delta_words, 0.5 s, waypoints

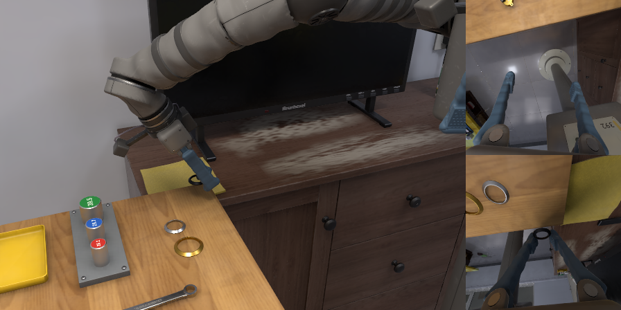R -53 509 781, 45 87 19, -39 0 92, 26. L 266 254 435, 0 100 0, 0 0 100, 124. Camera 561, 0 51 86, 100 0 0

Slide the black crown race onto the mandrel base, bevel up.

R left 90 up 22 near 53 ccw 35 close 6
